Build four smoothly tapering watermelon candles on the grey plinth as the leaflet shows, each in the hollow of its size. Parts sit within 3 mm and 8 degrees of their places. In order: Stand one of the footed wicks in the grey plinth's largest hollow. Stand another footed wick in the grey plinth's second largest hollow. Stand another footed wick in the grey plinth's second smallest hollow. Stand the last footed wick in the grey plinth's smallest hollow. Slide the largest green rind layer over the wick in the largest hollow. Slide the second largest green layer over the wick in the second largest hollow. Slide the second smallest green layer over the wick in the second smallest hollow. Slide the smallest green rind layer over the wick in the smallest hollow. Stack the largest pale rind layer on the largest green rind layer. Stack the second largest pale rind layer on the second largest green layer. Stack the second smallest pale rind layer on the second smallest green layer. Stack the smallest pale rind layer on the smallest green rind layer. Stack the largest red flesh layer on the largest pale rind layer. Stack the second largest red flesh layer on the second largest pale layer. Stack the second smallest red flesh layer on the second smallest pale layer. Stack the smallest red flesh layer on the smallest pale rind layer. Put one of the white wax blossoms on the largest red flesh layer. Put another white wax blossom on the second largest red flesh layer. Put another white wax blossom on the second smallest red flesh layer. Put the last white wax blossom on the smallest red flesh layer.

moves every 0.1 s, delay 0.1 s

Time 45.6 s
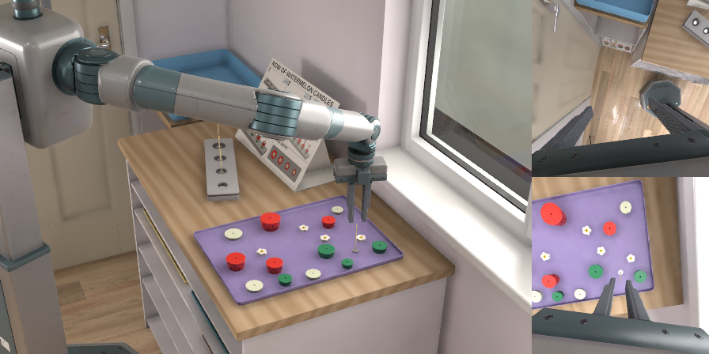C530 R558782680500600500600500510023e504678625 L315702855500600500573500432128e240651818

hold
hold
hold
R498499501
hold
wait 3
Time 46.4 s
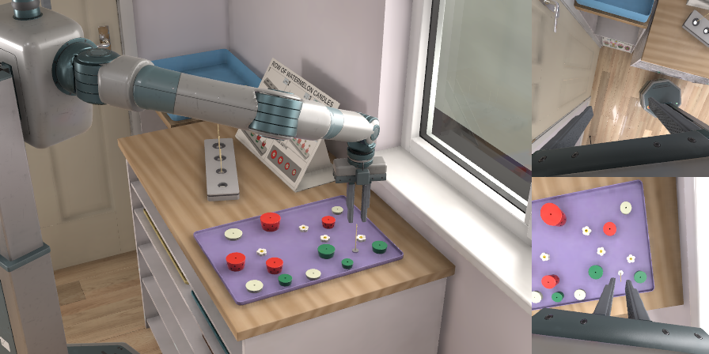C530 R558782680500600500600500510023e504678625 L315702855500600500573500432128e240651818

R499504500
R499510500
R499516500
R499518500
R499517500
R499514499
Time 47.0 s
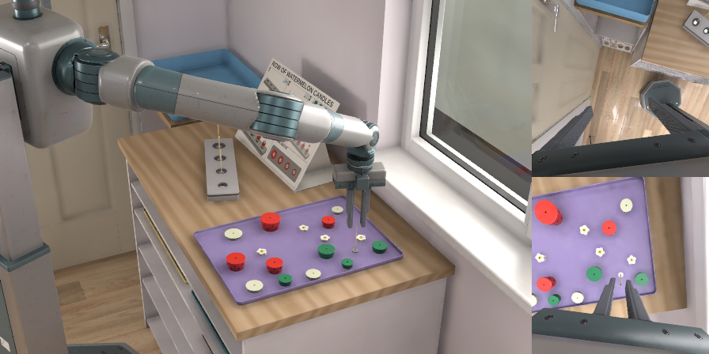C530 R558788681500600500600500510023e505680627 L315702855500600500573500432128e240651818

R499510499
R499507499
hold
hold
hold
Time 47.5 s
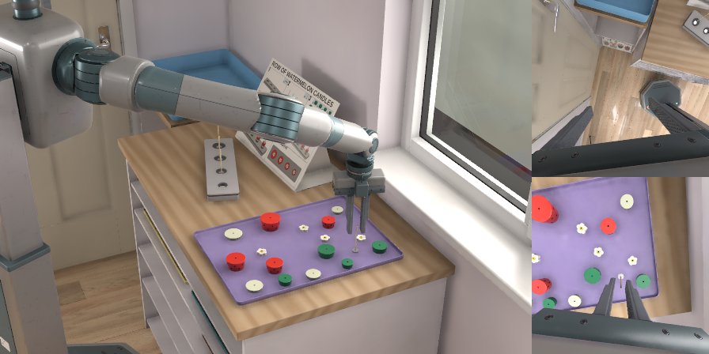C530 R558791681500600500600500510023e505681628 L315702855500600500573500432128e240651818

R500499500500500500476
hold
hold
R499499499
R499497499
R498490500
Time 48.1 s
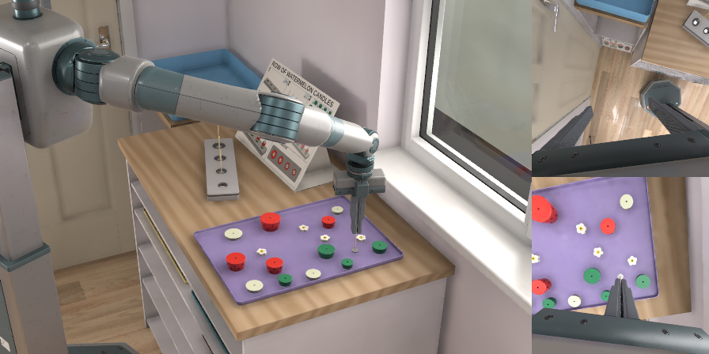C530 R558791681500600500600500510001e505681628 L315702855500600500573500432128e240651818

R495482503
R483478514
R469479526
R456484538e502491503
R450489544e504493509
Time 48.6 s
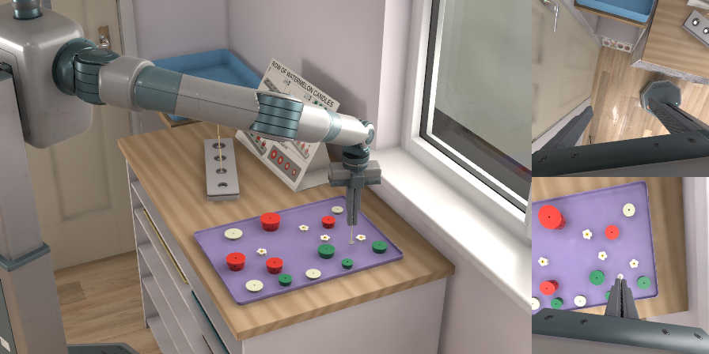C530 R554785684500600500600500510001e505679626 L315702855500600500573500432128e240651818

R447492547e505495513
R446493547e506499517
R445494547e507498520
R445494546e508500525
R446495546e509500529
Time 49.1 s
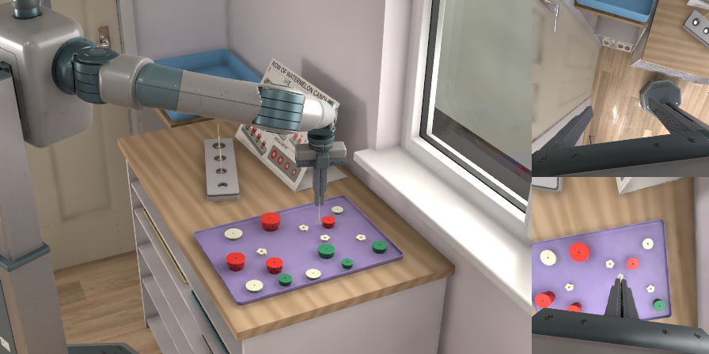C530 R530782705500600500600500510001e507677633 L315702855500600500573500432128e240651818

R446494547e509502533
R446495547e510500540
R446494547
R446494546
R446493546
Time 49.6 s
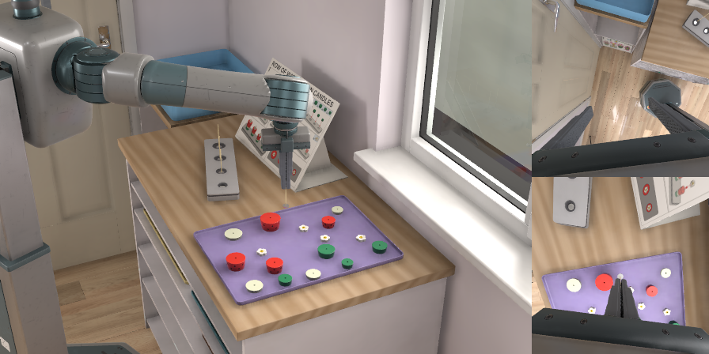C530 R510780722500600500600500510001e510677645 L315702855500600500573500432128e240651818

R446494547
R446495546e503503556
R446495546
R446494546
R447494545
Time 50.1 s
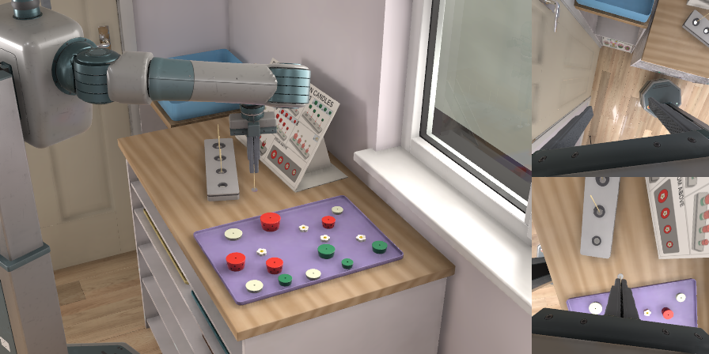C530 R485777744500600500600500510001e511679671 L315702855500600500573500432128e240651818

R451495542e492505559
R459498535e491505551
R469502527e492505539
R480505516
R489507509
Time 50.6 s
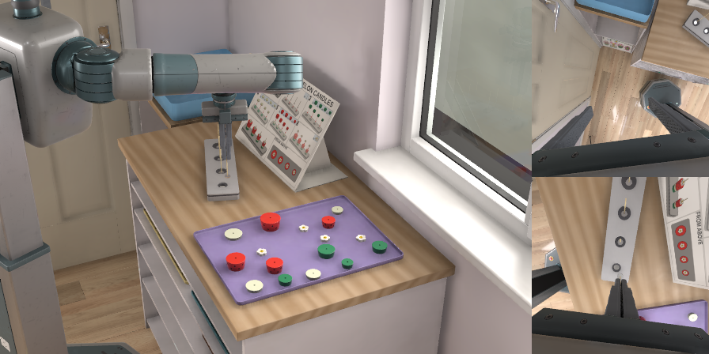C530 R467777759500600500600500510001e508681691 L315702855500600500573500432128e240651818

R495506503
R498505501
R499503499
hold
hold
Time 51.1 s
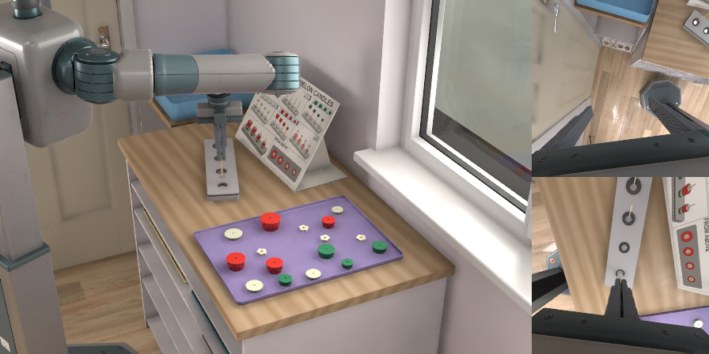C530 R465779761500600500600500510001e507683693 L315702855500600500573500432128e240651818

hold
hold
hold
R501499498
hold
hold
R500499498
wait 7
R500504499
R500509499
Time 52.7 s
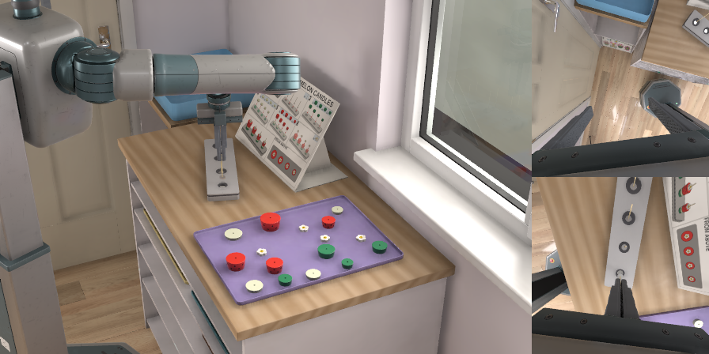C530 R465779761500600500600500510001e507683692 L315702855500600500573500432128e240651818

R500514499
R500515499
R500515499
R499514499
R500512499
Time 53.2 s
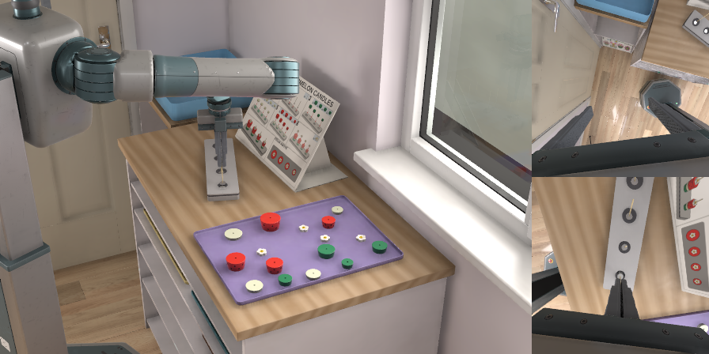C530 R465786761500600500600500510001e507687693 L315702855500600500573500432128e240651818

R500509499
hold
hold
hold
R500501498500500500523
hold
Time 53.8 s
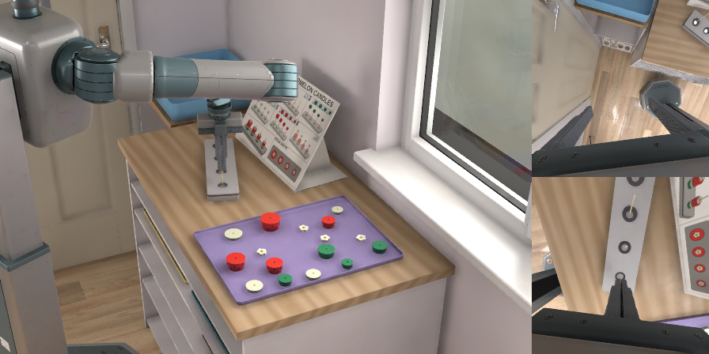C530 R465788761500600500600500510001e506688693 L315702855500600500573500432128e240651818

hold
hold
R499494499
R499486499
R504476494
